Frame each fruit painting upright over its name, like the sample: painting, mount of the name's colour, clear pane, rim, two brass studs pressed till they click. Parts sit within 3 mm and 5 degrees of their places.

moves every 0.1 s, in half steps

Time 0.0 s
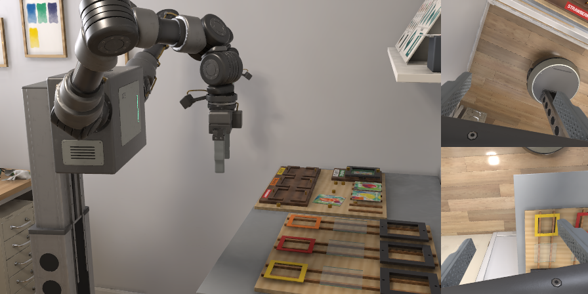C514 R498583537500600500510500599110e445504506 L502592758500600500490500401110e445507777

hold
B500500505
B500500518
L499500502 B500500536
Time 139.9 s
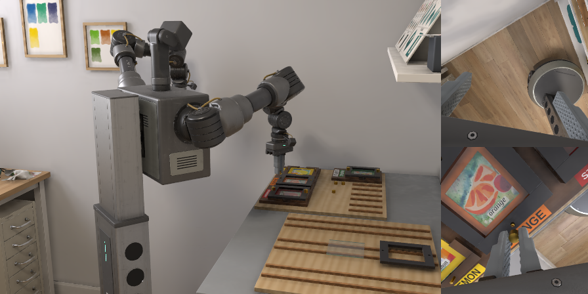C514 R553651748500600500425500434013e552557690 L450612831500600500552500415110e393527812

R510512489
R508512493
R504508497
R500508500
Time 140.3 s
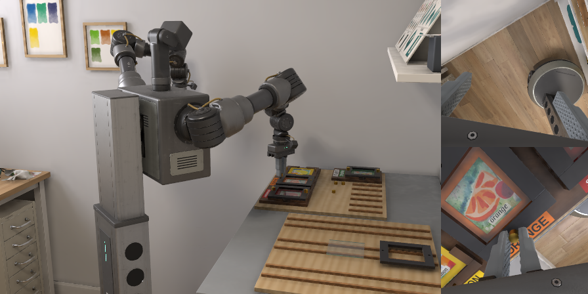C514 R555653746500600500425500434013e553558690 L450612831500600500552500415110e393527812

R497508501
R497506501
R500506500
hold
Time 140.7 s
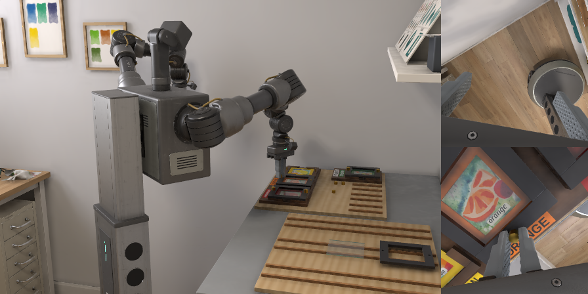C514 R555655747500600500425500434013e553559690 L450612831500600500552500415110e393527812

hold
hold
R501500498500500500510
R501500498500500500508
hold
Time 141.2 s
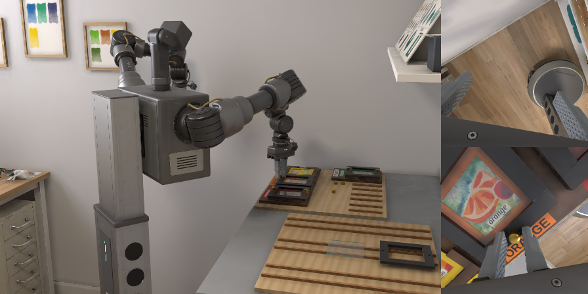C514 R555655747500600500425500434022e553559690 L450612831500600500552500415110e393527812

hold
R500496500
R500484500
R500472500
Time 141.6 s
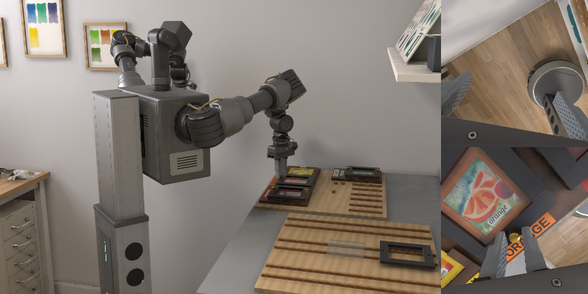C514 R555655747500600500425500434021e553559690 L450612831500600500552500415110e393527812

hold
hold
R501502498
R501500498500500500479
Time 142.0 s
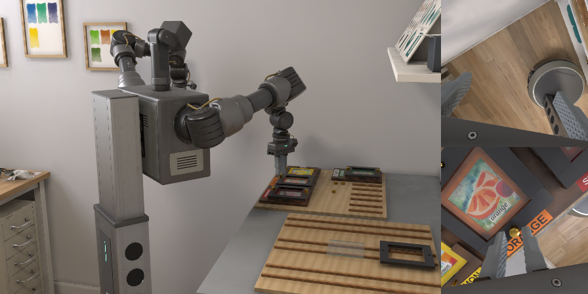C514 R555652747500600500425500434021e553557689 L450612831500600500552500415110e393527812

hold
hold
hold
hold
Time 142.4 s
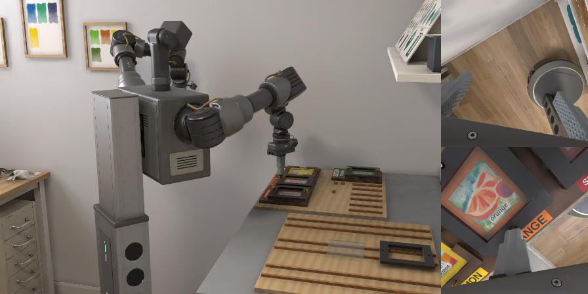C514 R555652746500600500425500434000e553557689 L450612831500600500552500415110e393527812

hold
R500504500
R500512500
R500518500
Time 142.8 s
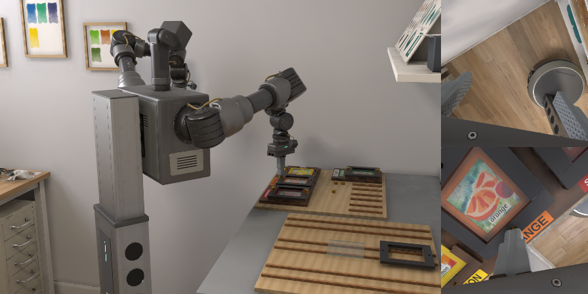C514 R555653746500600500425500434000e553558689 L450612831500600500552500415110e393527812

R500518500
R500526500
R500532500
R500534500
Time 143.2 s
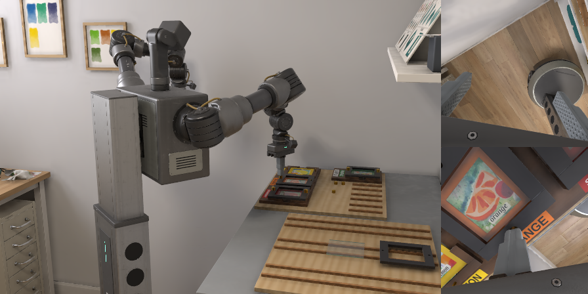C514 R555653746501600500425501434000e553558690 L449611831500600500552500415110e393527812

hold
hold
R502506496
R505482487499496502540
R516474445500492500540e532462449
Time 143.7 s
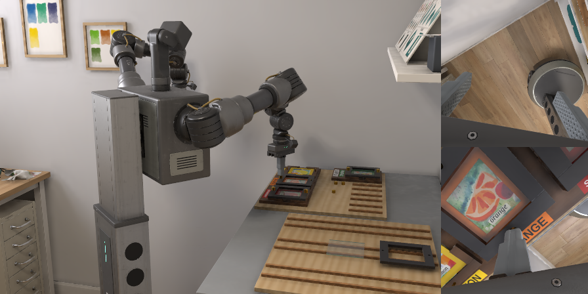C514 R555652746500600500426500433000e554557688 L450612832500600500552500415110e392527812

R525476400500488500540e552456414
R530488378502484501540
R533496373500482500540
R534500376499482502540
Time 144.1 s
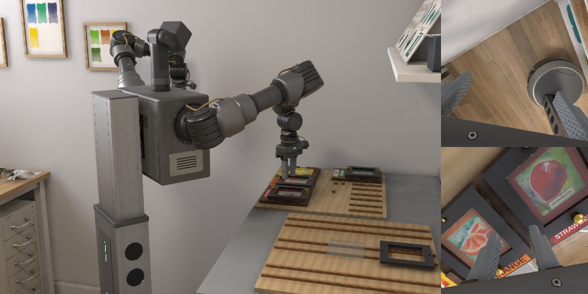C514 R560649725501600501432501426039e566550668 L449611831500600500552500415110e392527811

R533500377499484502540e540482390
R533500377500484500540e530484392
R532500375498482499535e527492385
R532500375499482502500e525512375
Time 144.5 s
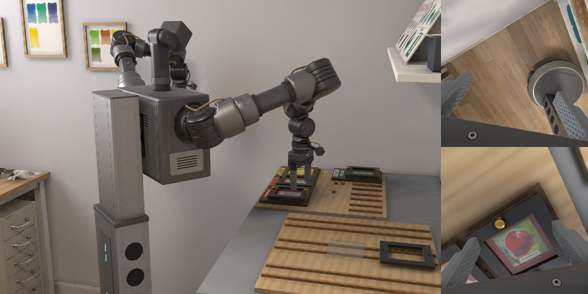C514 R568649696501600501444501417104e574547643 L450612831500600500552500415110e393527812

R535500374499484502500e518516372
R534500376500484500500e510526370
R534500376498484499500e500526367
R532500375498484499500e488522374
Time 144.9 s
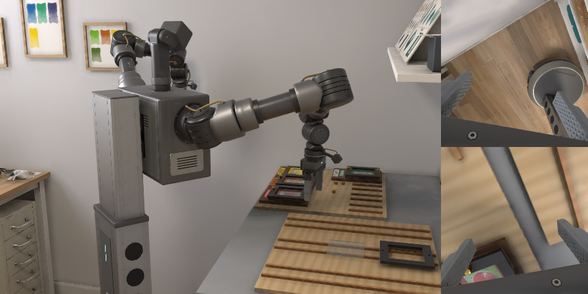C514 R576649669500600501455500411110e576552614 L450612831500600500552500415110e393527811

R533500377498484499500e478514380
R533500377498482499500e470516382
R533500377500482500500e461520385
R533500377500484500500e456526391
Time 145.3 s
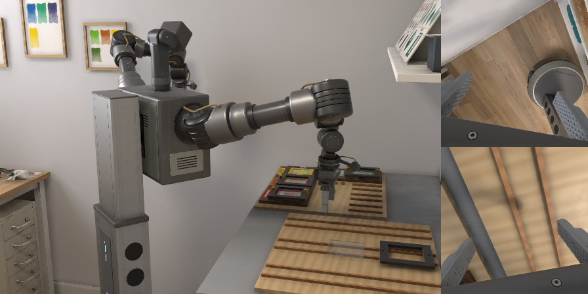C514 R583649642500600501467501406110e569556587 L450612831500600500552500415110e393527811

R531500376498484499500e452526402
R533500377498484499500
R533500382498484499500
R526500403497486501500
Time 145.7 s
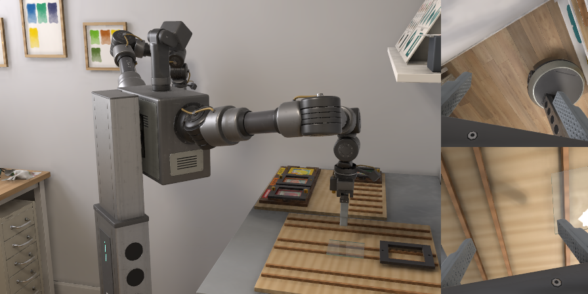C514 R590649616500600501478501402110e558563567 L450612831500600500552500415110e393527811

R519500429497490501500
R512498461498494499500
hold
hold
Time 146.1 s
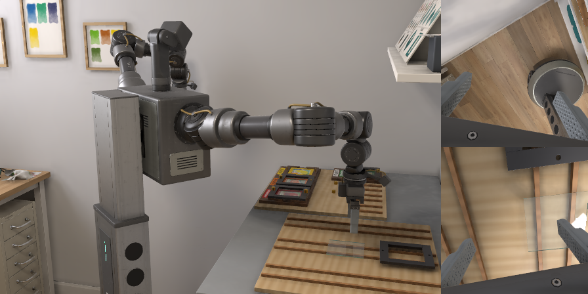C514 R592649606500600500483500401110e554567562 L450611831500600500552500415110e393527811

hold
hold
hold
B500500495
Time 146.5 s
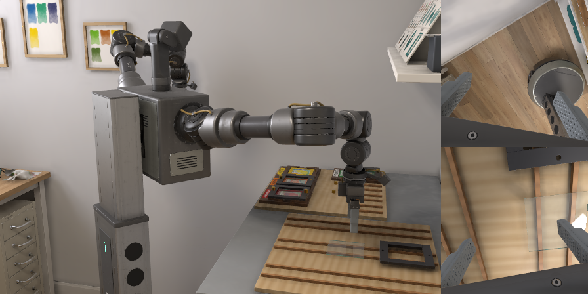C514 R592649606500600500483500401110e554566562 L450612831500600500552500415110e393527811

R500500500 B500500482
B500500466
R500502496 L504498497 B500500460
B500500468
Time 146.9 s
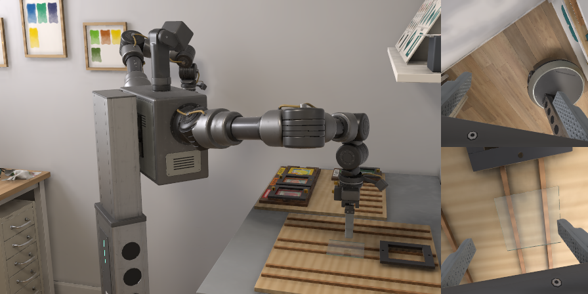C514 R586649594500600500475500403110e545567553 L463612830500600500545500411110e404527815

hold
R500498504 L495502504
L494504506
hold
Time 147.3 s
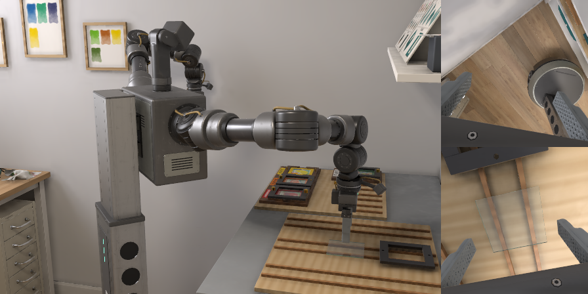C514 R584649590500600500473500404110e542567550 L466612829500600500543500410110e408527815

hold
hold
hold
R499498502
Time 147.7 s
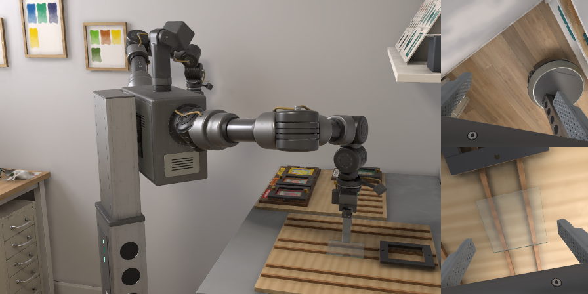C514 R585649590500600500473500404110e542566550 L466611829500600500543500410110e407527815

hold
hold
R500504500
R500526500
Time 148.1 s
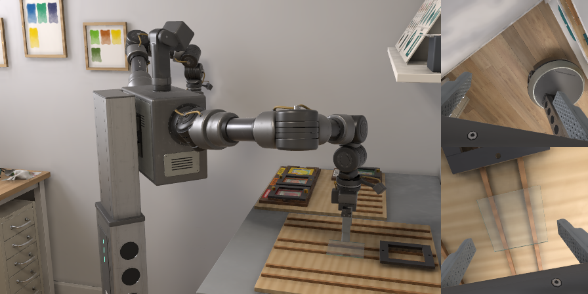C514 R584649591500600500473500404110e542566550 L466612829500600500543500410110e407527815

R498548499
R498548499e504522500
R498536499e503520499
R498526499e501514498
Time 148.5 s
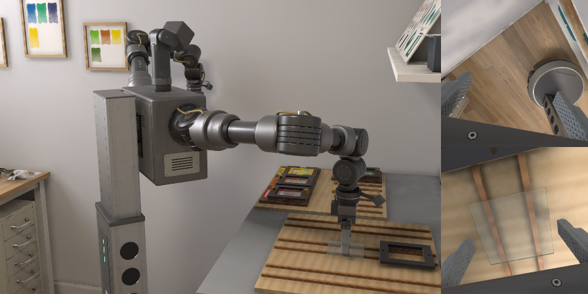C514 R584658591500600500473500404110e544570551 L466612829500600500543500410110e407527815

R500518500e502508501
R500512500e502508501
Re499512497
hold
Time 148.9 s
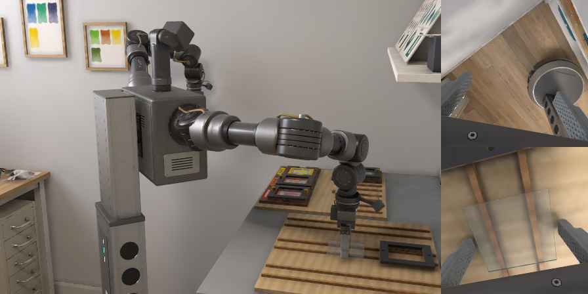C514 R584661591500600500473500404110e544572551 L466611829500600500543500410110e407527815

R500500500
hold
R502500501500500500485
hold
